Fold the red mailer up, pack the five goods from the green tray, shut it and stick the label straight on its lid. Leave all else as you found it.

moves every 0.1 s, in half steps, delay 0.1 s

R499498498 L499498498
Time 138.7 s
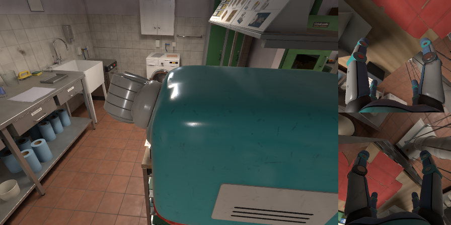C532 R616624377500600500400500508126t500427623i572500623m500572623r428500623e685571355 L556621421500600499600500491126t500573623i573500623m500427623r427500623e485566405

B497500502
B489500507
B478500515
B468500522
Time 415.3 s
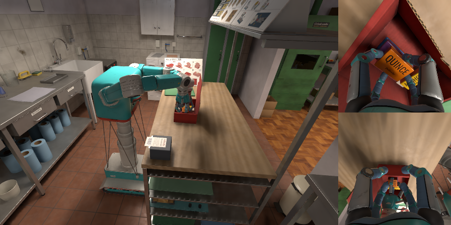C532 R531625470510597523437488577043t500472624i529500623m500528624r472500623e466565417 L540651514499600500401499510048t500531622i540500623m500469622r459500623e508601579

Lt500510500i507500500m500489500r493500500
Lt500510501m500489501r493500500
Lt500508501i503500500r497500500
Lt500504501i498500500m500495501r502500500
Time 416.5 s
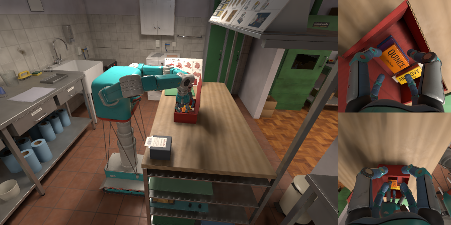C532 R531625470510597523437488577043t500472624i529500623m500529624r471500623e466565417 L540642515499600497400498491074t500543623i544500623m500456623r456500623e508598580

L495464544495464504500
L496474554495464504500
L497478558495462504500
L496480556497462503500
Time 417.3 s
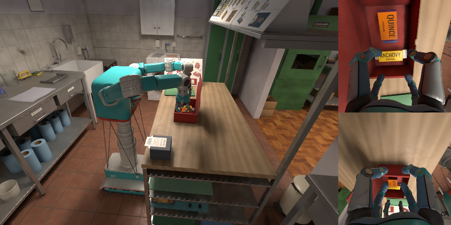C532 R531625470510597523437488577043t500472624i529500623m500529624r471500623e466565417 L539631537498599490421492439074t500543623i544500623m500456623r456500623e511594605

L497476555495464504500
L499476554495464504500
L501480547494464505500
L503482540494466508500
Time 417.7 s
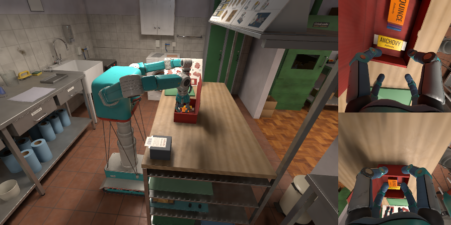C532 R531625470510597523437488577043t500472624i529500623m500529624r471500623e466565417 L539627549498599485441487420074t500543623i544500623m500456623r456500623e510593618

L503484534494466511500
L503484531491466511500
L503484531491466511500
L503484531491466511500
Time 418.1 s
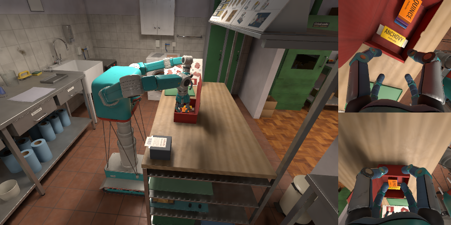C532 R531625470510597523437488577043t500472624i529500623m500529624r471500623e466565417 L541623556495597478465478409074t500543623i544500623m500456623r456500623e508593626

L505482530492466509500
L505482530492466509500
L506482532491466511500
R504482502503500500500 L506484532492466512500
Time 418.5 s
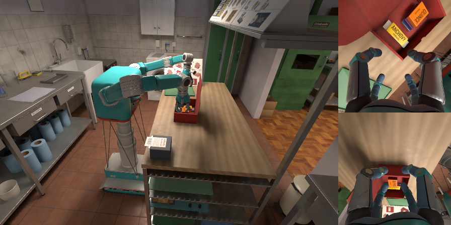C532 R531625470510597523437488577043t500472624i529500623m500529624r471500623e466565417 L542620563494595471492470405074t500543623i544500623m500456623r456500623e506593633

R514458504511498501500 L509482529492466512500
R522446504517498501500 L512480526491466511500
R528446508517500501500 L515482524492466509500
R535454510515498503500 L524482522491468511500
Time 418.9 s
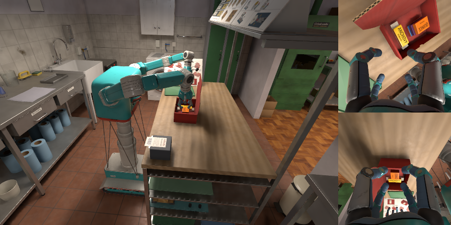C532 R535616471509594532437480575043t500472624i529500623m500529624r471500623e467566418 L545617569495593463520465409074t500543623i544500623m500456623r456500623e503592639

R546466510515498503500 L537478518491468513500
R554476511517500501500e537512534 L550476509489468515500
R557486514517500501500e541516538 L561478495489470515500
R558492516517498501500e545526543 L566480485489470518500
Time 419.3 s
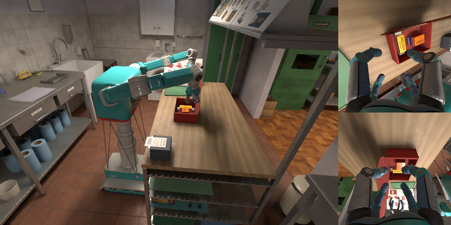C532 R546610474507590543437470571043t500472624i529500623m500529624r471500623e474568423 L555612571495589455546462420074t500543623i544500623m500456623r456500623e503591638

R560498514517498501500e549536548 L568482481489470518500
R548502509513500500500e540534537 L551486485492476512500
R520500504 L520490493
L500494500
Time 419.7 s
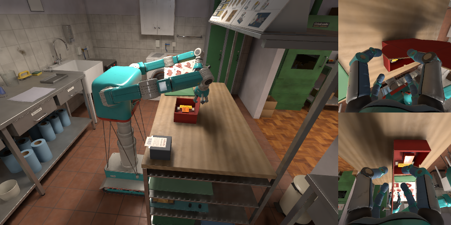C532 R558610476505585553436462567043t500472624i529500623m500529624r471500623e484574433 L568610568494585448564463433074t500543623i544500623m500456623r456500623e508589624

R496494501 L496496501499500498500
hold
R501514507500502500500 L499516490t500492500i492500500m500508500r508500500
R503544521500504500500 L496544474500504500500t500488500i488500500m500512500r512500500
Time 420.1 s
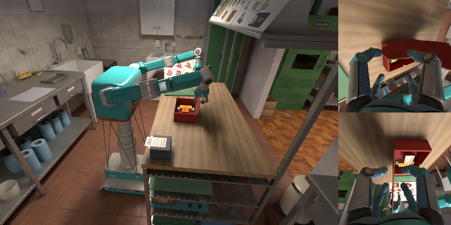C532 R557610477506585553436463567043t500472624i529500623m500529624r471500623e484575433 L567610568495585447564462433073t500543623i544500623m500457623r456500623e508589624

R504552526500504500500 L495552470t500488500i488500500m500512500r512500500
R503538521 L496538477t500498500i498500500m500502500r502500500
R499518511 L495518488t500494499i491500498m500509498r509500498
R497504505 Lt500497500i496500500m500504500r504500500
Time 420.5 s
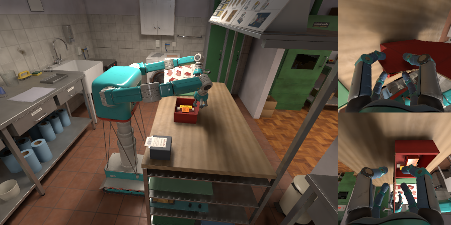C532 R558620481507585553438463569043t500472624i529500623m500529624r471500623e485578432 L567620562493585447563463432053t500533623i534500623m500466623r466500623e509594624

Lt500495499i493500499m500507499r507500499
Lt500490497i485500496m500515496r515500496
Lt500498500i497500500m500503500r503500500
Rt500506500i495500500m500494500r505500500 Lt500500501m500500501r500500501
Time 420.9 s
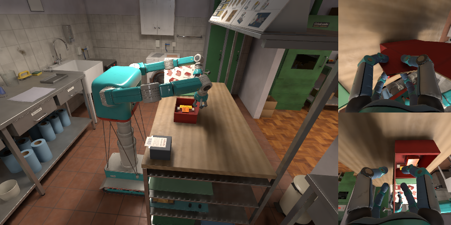C532 R558621482507585553438463569043t500472624i529500623m500529624r471500623e485579432 L567620562493585447563463432034t500525621i523500621m500477621r477500621e509595624

Lt500499502i500500502m500500502r500500502
Rt500506500i495500500m500494500r505500500
Rt500506500i494500500m500494500r505500500 Lt500496500m500504500r504500500
Rt500506500i494500500m500494500r505500500 Lt500495500i496500500m500504500r504500500
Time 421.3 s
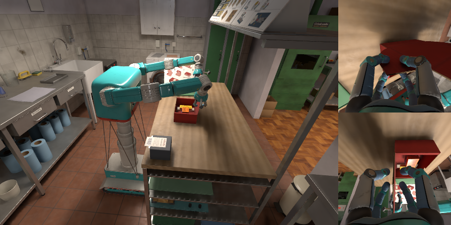C532 R558621482507585553438463569031t500478624i524500623m500523624r476500623e485579432 L567620562493585447563463432032t500523623i523500623m500478623r477500623e509595624

Rt500506500i494500500m500494500r505500500 Lt500495500i496500500m500504500r504500500
Rt500506500i494500500m500494500r506500500 Lt500495500i496500500m500504500r504500500
Rt500506500i494500500m500494500r506500500 Lt500495500i495500500m500504500r504500500
Rt500506500i494500500m500494500r506500500 L497498500t500495500i495500500m500504500r504500500
